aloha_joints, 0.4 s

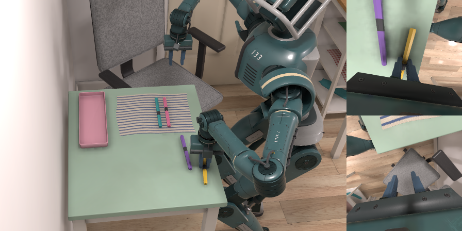R joints 110 66 -116 129 -88 79 -33, 349 -257 68, 0 0 -100, 100 6 0, 36. L joints 77 72 -94 140 -105 83 -24, 283 249 13, -1 1 -100, -100 5 1, 13. Torso joints 296. Base. Camera 533 1356 1290, -8 -72 -68, -100 6 6
[1.348, 1.260, -1.643, 2.447, -1.831, 1.452, -0.417, 0.12, 1.924, 1.144, -2.027, 2.243, -1.541, 1.381, -0.572, 0.33, 0.296, 0.000, 0.000, 0.000]

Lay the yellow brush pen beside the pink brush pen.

[1.364, 1.263, -1.627, 2.456, -1.808, 1.468, -0.415, 0.07, 1.924, 1.144, -2.028, 2.243, -1.541, 1.380, -0.572, 0.33, 0.296, 0.000, 0.000, 0.000]
